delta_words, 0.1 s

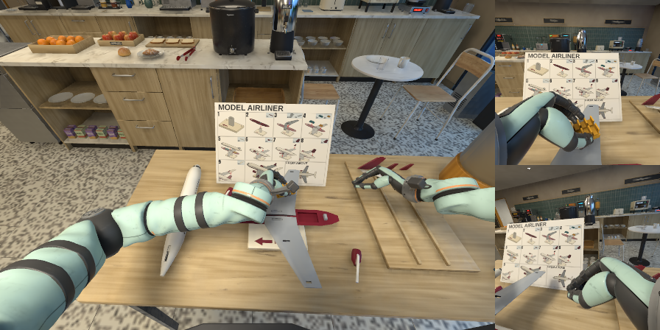R 312 461 382, -76 64 13, 17 0 98, 0, tips 12 35 103, 19 42 105, 4 41 105. L 102 454 364, 68 71 20, 29 0 -96, 25, tips 13 -20 105, 18 -57 105, 4 -58 105. Base. Head 0 42. Camera 632, 0 71 70, 100 0 0

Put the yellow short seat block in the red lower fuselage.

R right 1t501503499i499498500m500500500 L right 8 up 4 near 5 cw 2 close 14t500490497i500508498m500503499 B500500500
